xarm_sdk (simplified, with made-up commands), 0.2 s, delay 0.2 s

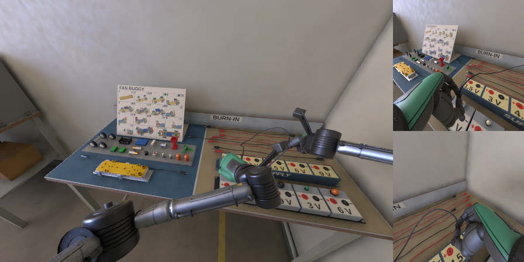R 563 -370 152, 53 25 -81, 45 -90 2, 1, tips 20 35 107, 18 57 108, 6 46 61, -10 44 55, -22 43 50. L 461 -149 138, 42 -39 -82, -74 -67 -6, 1, tips 17 -35 106, 19 -57 109, 6 -45 62, -10 -43 56, -22 -42 51. Base. Head 0 31. Camera 132 0 542, 81 0 -59, 0 -100 0
right.set_servo_cartesian([563.4, -370.1, 152.4, 178.9, -35.5, 27.1])
right.set_gripper_position(13)
right.move_thumb(19.6, 34.7, 106.8)
right.move_index(18.3, 56.8, 108.3)
right.move_middle(6.3, 45.6, 61.5)
right.move_ring(-10.3, 43.8, 54.9)
right.move_little(-22.2, 42.8, 49.8)
left.set_servo_cartesian([460.5, -149.4, 137.9, -176.1, -34.5, -49.7])
left.set_gripper_position(10)
left.move_thumb(17.0, -35.1, 106.4)
left.move_index(18.7, -56.9, 109.0)
left.move_middle(6.4, -45.4, 62.1)
left.move_ring(-9.9, -43.3, 55.7)
left.move_little(-21.8, -42.2, 50.6)
base.move(0.0, 0.0, 0.0)
head.move(0.0, 30.9)

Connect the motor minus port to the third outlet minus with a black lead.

right.set_servo_cartesian([557.4, -374.4, 95.4, 180.7, -39.5, 24.3])
right.set_gripper_position(0)
right.move_thumb(20.6, 48.0, 98.9)
right.move_index(21.4, 44.4, 100.4)
right.move_middle(6.3, 45.5, 61.5)
right.move_ring(-10.4, 43.9, 55.5)
right.move_little(-22.2, 41.8, 50.8)
left.set_servo_cartesian([452.2, -162.4, 78.9, -179.5, -38.1, -45.6])
left.set_gripper_position(0)
left.move_thumb(20.1, -60.9, 87.5)
left.move_index(24.7, -29.8, 85.8)
left.move_middle(6.4, -45.4, 62.0)
left.move_ring(-10.0, -43.5, 55.6)
left.move_little(-21.5, -42.2, 50.5)
